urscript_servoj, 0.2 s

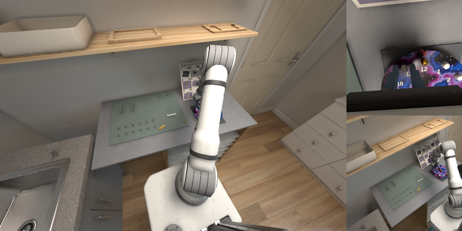R joints 33 42 96 0 41 -28, 540 -313 47, 1 -1 -100, -8 -100 0, 24. Torso joints 578. Base. Head -21 50. Camera -4 122 705, 60 -23 -76, -36 -93 0
servoj([0.5780, 0.7306, 1.6816, 0.0024, 0.7167, -0.4955])
rq_move(199)
set_torso([0.578])
set_base([0.000, 0.000, 0.0000])
set_head([-0.3718, 0.8693])

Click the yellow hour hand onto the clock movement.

servoj([0.5780, 0.7152, 1.6810, 0.0025, 0.7324, -0.4954])
